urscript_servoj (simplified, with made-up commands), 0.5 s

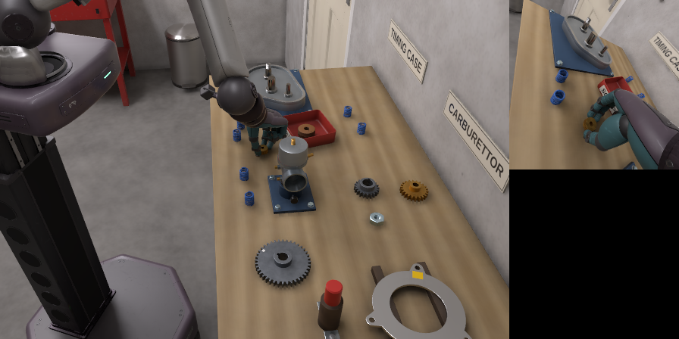R joints -45 67 -35 106 -66 -58 36, 456 217 17, 0 0 -100, 28 96 0, 22, tips 15 27 125, 24 64 126, 7 64 126, -10 41 66, -22 39 60. Torso joints 844. Base. Camera 714 -616 687, -24 72 -65, 95 31 -2
servoj([-0.7773, 1.1668, -0.6077, 1.8584, -1.1588, -1.0125, 0.6312])
rq_move(197)
set_thumb([0.015, 0.027, 0.125])
set_index([0.024, 0.064, 0.126])
set_middle([0.007, 0.064, 0.126])
set_ring([-0.010, 0.041, 0.066])
set_little([-0.022, 0.039, 0.060])
set_torso([0.844])
set_base([0.000, 0.000, 0.0000])

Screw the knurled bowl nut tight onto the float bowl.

servoj([-0.7752, 1.1230, -0.6961, 1.7488, -1.5103, -1.1958, 0.5913])
rq_move(245)
set_thumb([0.016, 0.038, 0.123])
set_index([0.023, 0.061, 0.124])
set_middle([0.006, 0.059, 0.124])
set_ring([-0.010, 0.041, 0.061])
set_little([-0.020, 0.039, 0.056])
